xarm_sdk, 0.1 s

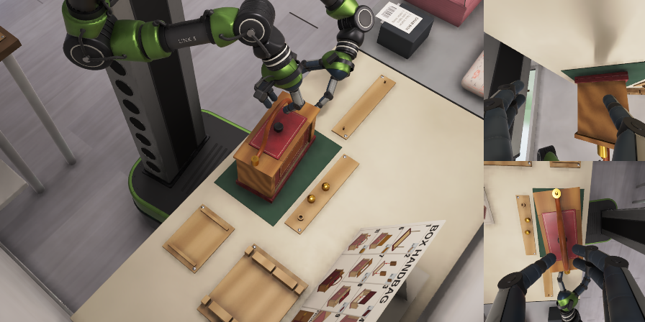R 376 -99 1043, -5 1 -100, -100 5 5, 24, tips 0 -21 145, 12 20 147, -12 20 146. L 343 100 842, -45 -73 -51, 83 -55 5, 120, tips 0 69 145, 12 -68 147, -12 -68 147. Base. Camera 725 -740 2039, -30 41 -86, 85 53 -4
right.set_servo_cartesian([375.9, -99.3, 1042.7, 177.1, 0.4, -92.8])
right.set_gripper_position(161)
right.move_thumb(0.0, -21.2, 145.3)
right.move_index(11.5, 20.0, 146.6)
right.move_middle(-11.5, 19.8, 146.2)
left.set_servo_cartesian([343.3, 100.1, 841.9, 174.7, 58.9, 52.0])
left.set_gripper_position(806)
left.move_thumb(0.0, 69.0, 145.4)
left.move_index(11.5, -67.8, 146.6)
left.move_middle(-11.5, -67.5, 146.5)
base.move(0.0, 0.0, 0.0)

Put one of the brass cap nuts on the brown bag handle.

right.set_servo_cartesian([389.7, -100.6, 1074.0, 177.8, 0.1, -100.9])
right.move_index(11.5, 19.4, 146.6)
right.move_middle(-11.5, 19.2, 146.1)
left.set_gripper_position(808)
left.move_thumb(0.0, 69.2, 145.3)
left.move_index(11.5, -68.2, 146.5)
left.move_middle(-11.5, -67.9, 146.4)
base.move(-0.1, 0.1, 0.0)
